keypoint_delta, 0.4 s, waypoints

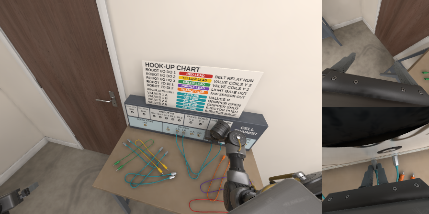R 326 700 501, 13 92 36, 97 -5 -23, 14. L -563 584 168, -34 73 59, 87 0 50, 110. Base. Head -22 40. Camera 1626, 0 64 77, 100 0 0

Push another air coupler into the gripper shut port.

R500499499485501503516499496 L500499500466502480534501519 B500500500
